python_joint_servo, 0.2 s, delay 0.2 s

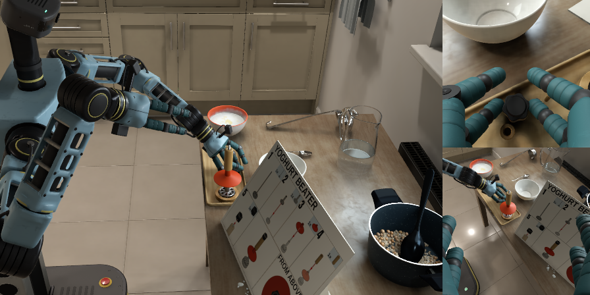R joints 68 85 -10 114 -53 87 -103, 370 -267 1215, 52 64 -57, 81 -57 11, 112, tips 19 -66 131, 19 66 131, -19 66 131, -19 -66 131. L joints 60 46 -79 100 -145 38 -47, 609 106 789, 69 -37 -62, -48 -88 0, 20, tips 19 18 131, 19 -18 131, -19 -20 132, -19 20 132. Torso joints 589. Base. Camera 403 -1181 1778, 9 81 -58, 100 -9 3
right.servo_j([1.189, 1.483, -0.176, 1.990, -0.924, 1.516, -1.792])
right.gripper.move(0.112)
right.move_thumb(0.019, -0.066, 0.131)
right.move_index(0.019, 0.066, 0.131)
right.move_middle(-0.019, 0.066, 0.131)
right.move_ring(-0.019, -0.066, 0.131)
left.servo_j([1.045, 0.804, -1.384, 1.744, -2.538, 0.661, -0.822])
left.gripper.move(0.020)
left.move_thumb(0.019, 0.018, 0.131)
left.move_index(0.019, -0.018, 0.131)
left.move_middle(-0.019, -0.020, 0.132)
left.move_ring(-0.019, 0.020, 0.132)
torso.move(0.589)
base.move(0.000, 0.000, 0.000)

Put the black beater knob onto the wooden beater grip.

right.servo_j([1.193, 1.480, -0.176, 1.989, -0.926, 1.519, -1.790])
left.servo_j([1.178, 0.835, -1.349, 1.880, -2.388, 0.801, -0.853])
left.move_middle(-0.019, -0.011, 0.129)
left.move_ring(-0.019, 0.011, 0.129)
